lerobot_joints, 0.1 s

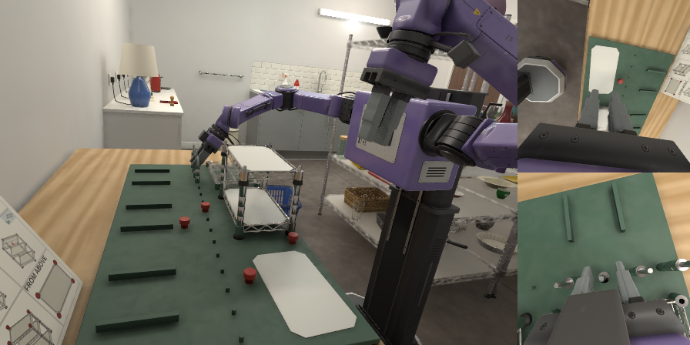R joints 96 53 74 94 -97 -63 69, 657 -272 65, 57 0 -82, -1 -100 0, 40. L joints 121 76 95 105 -21 -146 -1, 444 388 323, 21 0 -98, 98 -1 21, 20. Torso joints 674. Base. Camera 771 807 407, -30 -90 -32, -95 28 10
{"right_j1.pos": 96.0, "right_j2.pos": 52.9, "right_j3.pos": 73.8, "right_j4.pos": 93.7, "right_j5.pos": -97.2, "right_j6.pos": -62.9, "right_j7.pos": 68.8, "right_grip.pos": 43, "left_j1.pos": 121.0, "left_j2.pos": 76.2, "left_j3.pos": 95.4, "left_j4.pos": 104.7, "left_j5.pos": -20.9, "left_j6.pos": -145.8, "left_j7.pos": -1.3, "left_grip.pos": 21, "t1.pos": 674.0, "forward.pos": 0.0, "left.pos": 0.0, "turn_left.pos": 0.0}

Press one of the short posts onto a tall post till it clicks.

{"right_j1.pos": 94.5, "right_j2.pos": 51.5, "right_j3.pos": 73.2, "right_j4.pos": 91.4, "right_j5.pos": -98.8, "right_j6.pos": -60.4, "right_j7.pos": 68.3, "right_grip.pos": 43, "left_j1.pos": 121.0, "left_j2.pos": 76.2, "left_j3.pos": 95.4, "left_j4.pos": 104.7, "left_j5.pos": -20.9, "left_j6.pos": -145.8, "left_j7.pos": -1.3, "left_grip.pos": 21, "t1.pos": 674.1, "forward.pos": 0.0, "left.pos": 0.0, "turn_left.pos": 0.0}
